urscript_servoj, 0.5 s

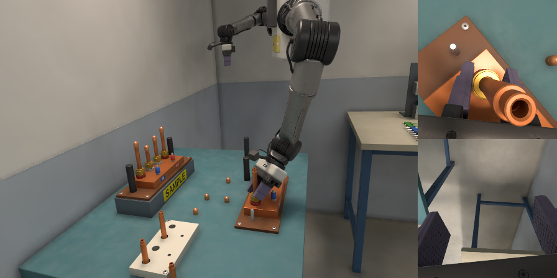R joints 5 102 -13 138 -87 76 -135, 307 -398 427, 0 0 -100, 0 -100 0, 94. L joints 36 78 -116 106 -32 -51 -34, 234 529 76, 59 27 -76, 44 -90 1, 30. Torso joints 604. Base. Camera 291 1345 519, 9 -95 -30, -99 -7 -8
servoj([0.0902, 1.7860, -0.2211, 2.4017, -1.5180, 1.3261, -2.3507]) # right
rq_move(0) # right
servoj([0.6288, 1.3696, -2.0282, 1.8449, -0.5654, -0.8891, -0.5976]) # left
rq_move(173) # left
set_torso([0.604])
set_base([0.000, 0.000, 0.0000])

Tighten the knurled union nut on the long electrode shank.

servoj([0.0917, 1.7879, -0.2203, 2.4002, -1.5159, 1.3273, -2.3527]) # right
servoj([0.6405, 1.4244, -2.0490, 1.6490, -1.5534, -0.5185, -0.3031]) # left
rq_move(198) # left
set_base([0.000, 0.000, 0.0001])
